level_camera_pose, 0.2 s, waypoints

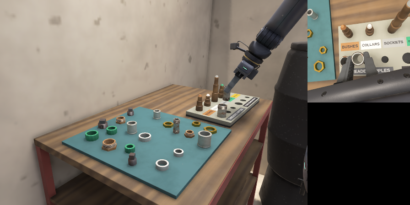R 289 225 826, -45 86 23, 47 1 89, 24. Base. Camera 1168, 0 32 95, 100 0 0
R572556457455586523547501589024 B500500500

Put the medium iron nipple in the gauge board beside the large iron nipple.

R575564458456587524549501587000
